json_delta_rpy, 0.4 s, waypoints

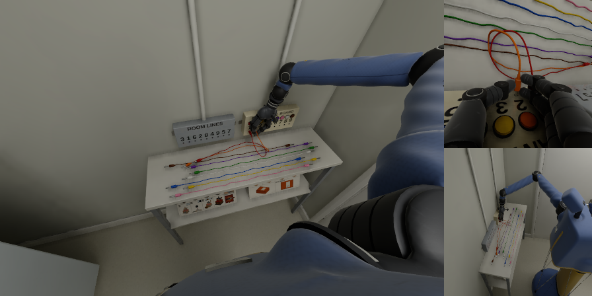R 726 -503 124, 6 30 -95, 7 95 30, 7, tips 0 -16 176, 15 14 177, -15 13 177. Base. Head -22 48. Camera 129 -39 790, 62 -25 -75, -37 -93 0

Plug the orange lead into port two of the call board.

{"arm": {"position": {"x": 2.4, "y": -0.2, "z": 1.2}, "rotation": {"roll": 0.0, "pitch": -0.3, "yaw": 0.0}, "grip": 0.03, "thumb": {"thumb_x": 0.0, "thumb_y": -1.1, "thumb_z": 0.1}, "index": {"index_x": 0.0, "index_y": 1.0, "index_z": 0.1}, "middle": {"middle_x": 0.0, "middle_y": 1.0, "middle_z": 0.0}}}
